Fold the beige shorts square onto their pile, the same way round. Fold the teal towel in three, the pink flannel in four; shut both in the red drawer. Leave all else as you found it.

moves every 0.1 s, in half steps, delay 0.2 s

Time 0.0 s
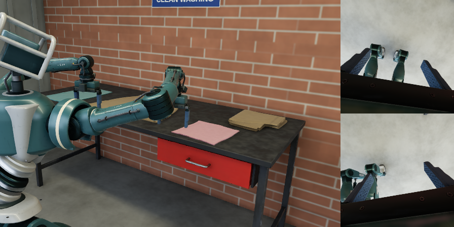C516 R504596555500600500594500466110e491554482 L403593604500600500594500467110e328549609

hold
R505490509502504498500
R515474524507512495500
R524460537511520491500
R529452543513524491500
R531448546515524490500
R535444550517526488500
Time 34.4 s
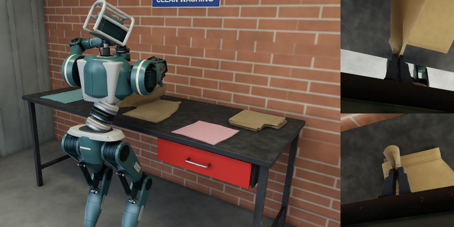C516 R486604803528587541583500444008e485556707 L425572729500600500583500444004e352531745

hold
hold
hold
hold
hold
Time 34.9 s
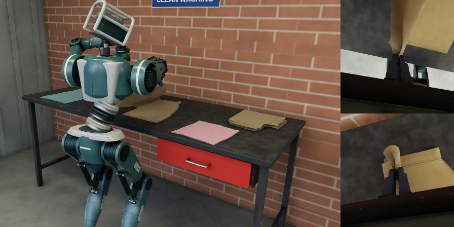C516 R486604803528587541583500444008e485556707 L425572729500600500583500444004e352531745

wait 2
B500499500
B499497500
B499495500
B499494500
B499493500
B498492500
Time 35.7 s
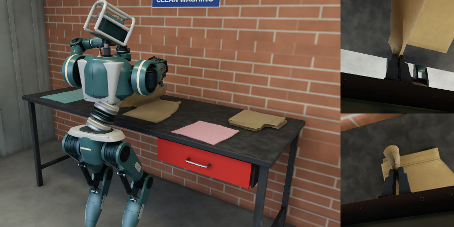C516 R487604802528586541583500444008e486556706 L426572728500600500583500444004e353531744

B498491500
B498490500
B498490500
B498491500
B498491500
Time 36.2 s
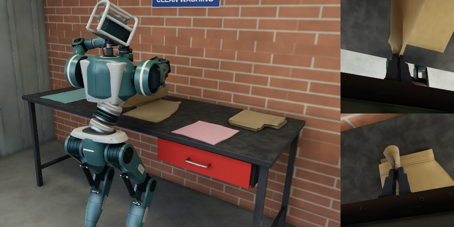C516 R491604800528587541583500444008e490556704 L430572725500600500583500444004e357531741

B498491500
B498493500
B499494500
B499495500
hold
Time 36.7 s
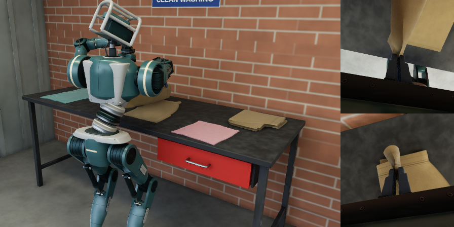C516 R495604797528587541583500444008e494556701 L434572722500600500583500444004e361531738

hold
hold
hold
hold
hold
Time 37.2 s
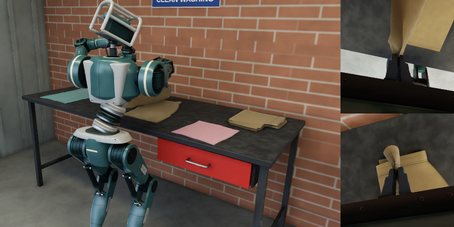C516 R496604797528587541583500444008e495556700 L435572722500600500583500444004e362531738

hold
hold
hold
hold
hold
hold
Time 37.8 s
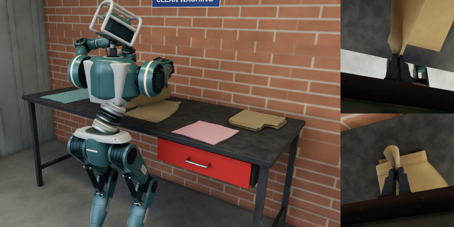C516 R496604796528587541583500444008e495556700 L435572722500600500583500444004e362531738

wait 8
R509504495502500502500 L515506488
R517508490503500506500 L531516477502500502500
R526510487505500509500 L541524472504500504500
R524512486505500509500 L541528470
R520516486505500509500 L537536472504500504500
R517520488507500511500 L533544473503500506500
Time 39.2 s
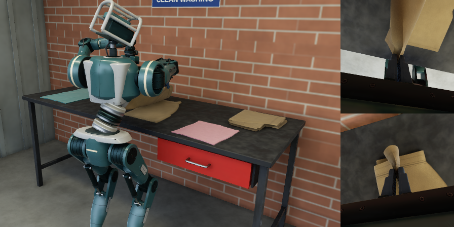C516 R499605795525586544583504444008e504555698 L441575718498600501583502444004e369530739

R519522490509500511500 L533552473505500507500e556504500
R517524490509500511500 L529560475505500509500e559506498
R515526490507500513500 L531564473505500509500
R515526492507500513500 L535562472507500509500
R515526494509500513500 L538560470507500509500
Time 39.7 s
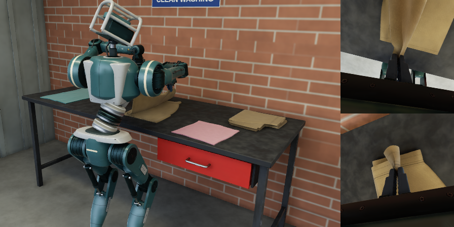C516 R504611791517585550582516445006e518558693 L450588710492600505583510445004e385532739

R515526494509500513500 L540556468507500509500
R513526495509500513490 L542554466507500509500
R511526495509500513500 L542554466505500509500
R510524497509500511500 L540554468505500509500
R510522497509500511500 L540554468505500509500
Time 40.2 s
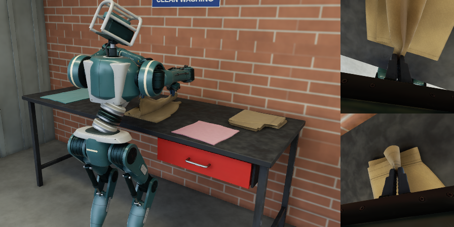C516 R508618790506583556579530447005e526564687 L460605701483598512581521446004e407537735

R508518497507500511500 L538552470505502507500
R508518497507500511500e516510486 L535550474503502506500
R506516499507500511500 L533546475503500506500
R508516499507500511500 L531542475504500504500
R506514499507500509500 L527540477504500504500
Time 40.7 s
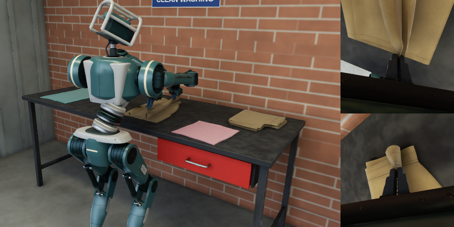C516 R510624789498579562575542449004e531569683 L471620693475596516579529446004e425546726

R506510499507500507500 L522534482502500504500
R504506500 L513520489502500502500
hold
R500498502500502500500
hold
